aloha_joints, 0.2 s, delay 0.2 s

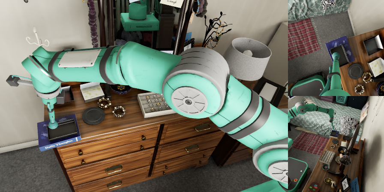R joints 42 49 10 53 -19 65 128, 633 -524 107, 15 -16 -98, -13 -98 14, 40. Torso joints 541. Camera 505 -9 739, -28 -65 -71, -95 31 9
[0.732, 0.853, 0.170, 0.930, -0.338, 1.137, 2.237, 1.00, 0.541]

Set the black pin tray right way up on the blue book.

[0.734, 0.544, 0.340, 1.233, -0.208, 0.709, 2.361, 1.00, 0.541]
